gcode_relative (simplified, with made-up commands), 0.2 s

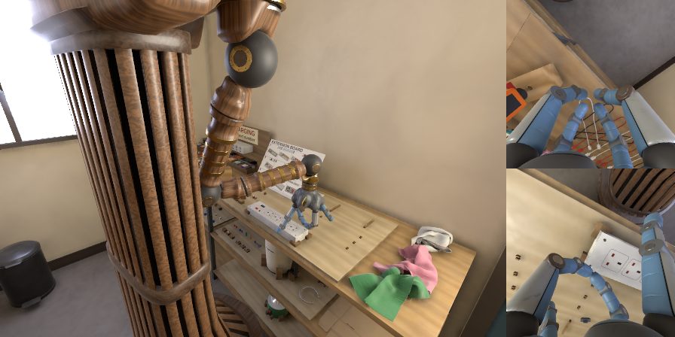R 406 -272 70, 0 0 -100, 52 85 0, 2, tips 0 -10 164, 127 0 172, 0 11 164, -131 0 170. L 495 653 130, 0 0 -100, -98 18 0, 24, tips 0 22 179, 21 0 179, 0 -21 179, -22 0 179. Camera -393 -626 677, 72 58 -37, 63 -78 0

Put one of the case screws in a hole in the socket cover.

T1 G91 G1 X0.0 Y-0.4 Z-4.6 A0.0 B0.0 C0.0 S0.2
T2 G91 G1 X0.0 Y0.0 Z0.0 A0.0 B0.0 C0.0 S23.7
